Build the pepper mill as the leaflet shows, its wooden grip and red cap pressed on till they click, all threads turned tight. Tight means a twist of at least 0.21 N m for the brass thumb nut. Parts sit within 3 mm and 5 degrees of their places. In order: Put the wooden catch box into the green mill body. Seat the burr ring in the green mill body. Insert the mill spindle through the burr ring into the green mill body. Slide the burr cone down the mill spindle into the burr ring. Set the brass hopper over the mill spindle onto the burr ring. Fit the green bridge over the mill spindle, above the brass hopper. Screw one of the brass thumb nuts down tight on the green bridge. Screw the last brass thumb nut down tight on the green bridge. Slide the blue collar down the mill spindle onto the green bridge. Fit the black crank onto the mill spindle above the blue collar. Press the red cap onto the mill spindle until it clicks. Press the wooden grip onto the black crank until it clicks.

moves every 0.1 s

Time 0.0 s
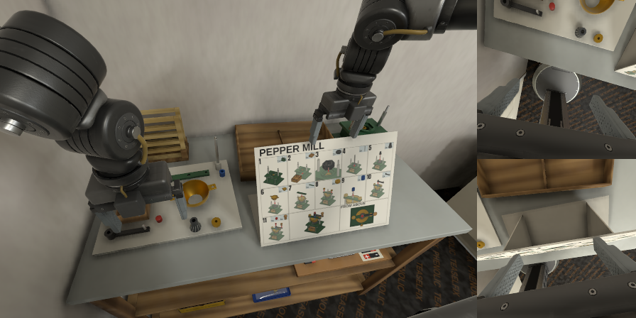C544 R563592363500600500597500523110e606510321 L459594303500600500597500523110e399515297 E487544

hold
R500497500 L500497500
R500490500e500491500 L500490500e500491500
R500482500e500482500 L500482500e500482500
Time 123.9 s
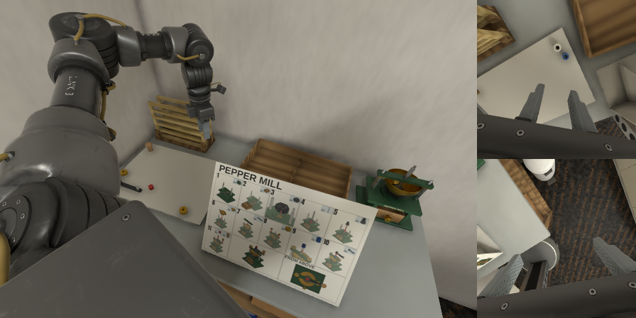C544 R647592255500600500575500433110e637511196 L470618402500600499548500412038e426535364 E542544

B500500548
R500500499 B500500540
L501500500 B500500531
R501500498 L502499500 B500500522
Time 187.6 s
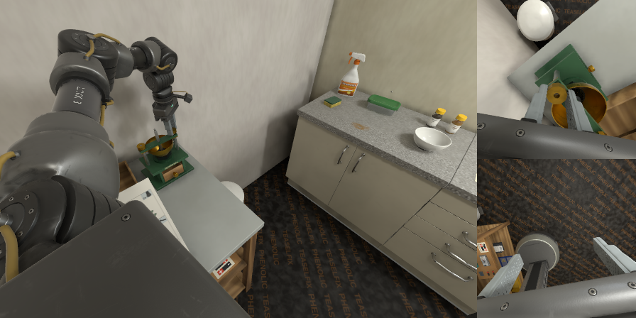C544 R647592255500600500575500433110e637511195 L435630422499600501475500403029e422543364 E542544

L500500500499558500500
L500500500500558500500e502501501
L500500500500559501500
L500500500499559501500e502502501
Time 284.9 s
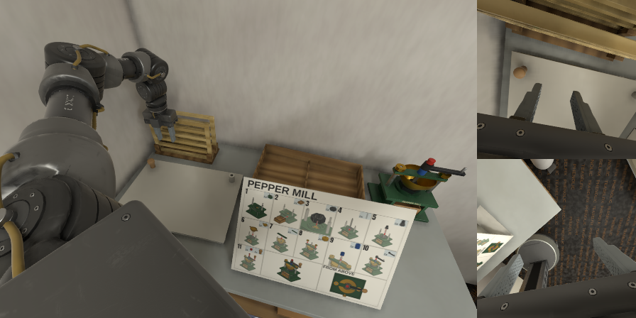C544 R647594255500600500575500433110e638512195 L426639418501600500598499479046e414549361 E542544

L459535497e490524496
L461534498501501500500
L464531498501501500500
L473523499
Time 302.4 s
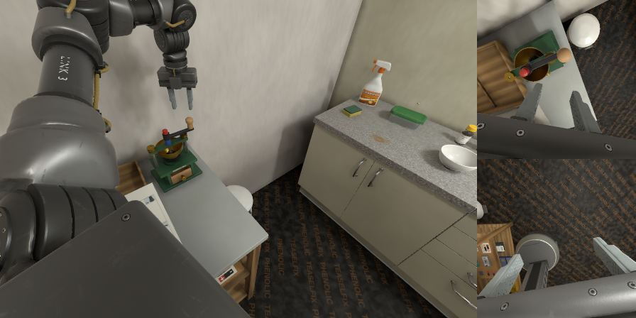C544 R647593255500600500575500433110e638512195 L452598414497600497600503500044e429522361 E542544

hold
hold
hold
hold
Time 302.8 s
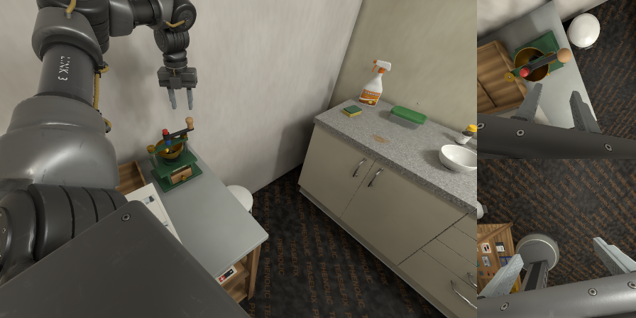C544 R647593255500600500575500433110e638512195 L452598414497600497600503500044e429522361 E542544

hold
hold
hold
hold
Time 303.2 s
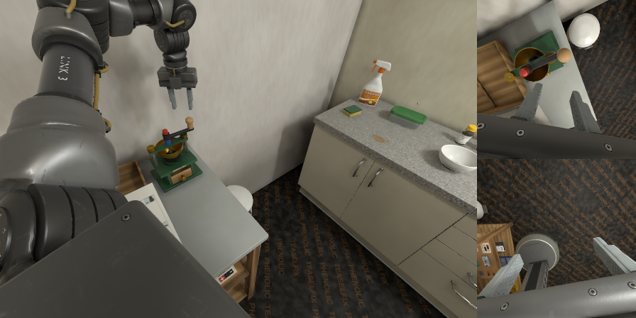C544 R647593255500600500575500433110e638512195 L452598414497600497600503500044e429522361 E542544

done
